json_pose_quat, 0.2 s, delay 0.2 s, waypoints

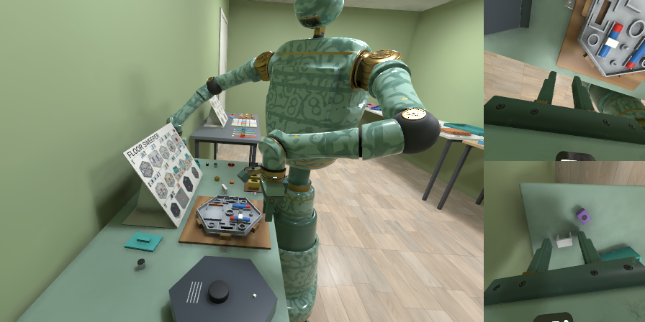R 351 -582 22, 1 0 -100, -89 46 -1, 47. L 402 178 122, 0 0 -100, -58 -82 0, 29. Base. Camera 827 537 512, -60 -70 -38, -77 63 6
{"right": {"position": [0.351, -0.582, 0.022], "rotation": [0.003, -0.521, 0.853, -0.003], "gripper": 0.047}, "left": {"position": [0.402, 0.178, 0.122], "rotation": [0.000, -0.953, 0.303, 0.001], "gripper": 0.029}, "base": [0.000, 0.000, 0.000]}

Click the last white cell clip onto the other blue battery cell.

{"right": {"rotation": [-0.003, -0.519, 0.855, -0.002], "gripper": 0.000}, "left": {"position": [0.402, 0.178, 0.123]}, "base": [0.000, 0.000, 0.001]}
